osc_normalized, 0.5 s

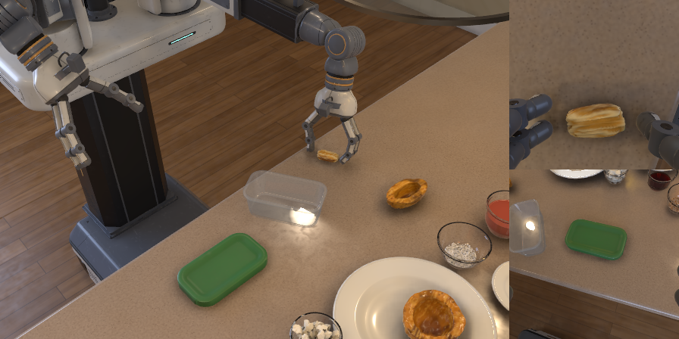R 556 -299 282, 57 26 -78, 35 -94 -6, 126, tips 0 -75 146, 12 74 147, -12 74 147. L 646 153 25, 14 -29 -95, -95 -32 -4, 67, tips 0 43 146, 12 -41 146, -12 -41 146. Camera 1299 -592 873, -57 46 -67, 66 75 -4

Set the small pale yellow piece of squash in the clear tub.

[-0.002, -0.002, 0.001, 0.000, 0.000, 0.000, -1.00, 0.000, 0.000, 0.000, 0.000, 0.000, 0.000, 0.000, 0.000, 0.000, -0.006, 0.002, -0.031, 0.000, 0.000, 0.000, -0.06, 0.000, 0.000, 0.000, 0.000, 0.000, 0.000, 0.000, 0.000, 0.000]
